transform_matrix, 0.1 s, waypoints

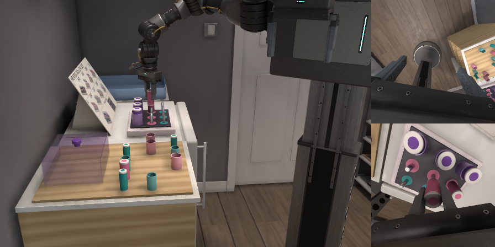R 10 -754 146, 0 0 -100, -21 -98 0, 30. L 457 -7 480, 0 0 -100, 0 -100 0, 110. Base. Camera 1235 196 622, -79 -49 -37, -53 85 0
right matrix: 0.977 -0.214 0.002 0.010 -0.214 -0.977 0.003 -0.754 0.002 -0.004 -1.000 0.146; gripper: 0.030
left matrix: 1.000 0.000 0.000 0.457 0.000 -1.000 0.001 -0.007 0.000 -0.001 -1.000 0.480; gripper: 0.110
base: 0.000 0.000 0.000

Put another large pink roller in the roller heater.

right matrix: 0.977 -0.213 -0.001 0.010 -0.213 -0.977 -0.005 -0.753 0.000 0.005 -1.000 0.115; gripper: 0.000
left matrix: 1.000 0.001 0.000 0.457 0.001 -1.000 0.000 -0.007 0.000 0.000 -1.000 0.480
